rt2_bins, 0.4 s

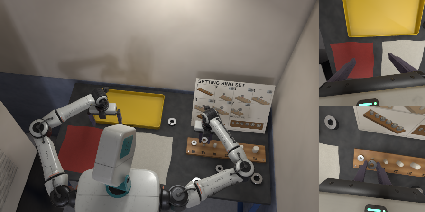R 448 -392 85, 0 1 -100, -11 -99 -1, 35. L 497 127 170, 0 0 -100, 0 -100 0, 128. Base. Camera -393 -199 1739, 54 3 -84, 3 -100 -2

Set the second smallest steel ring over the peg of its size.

0 129 127 128 128 128 128 205 128 128 128 128 128 128 0 128 128 128
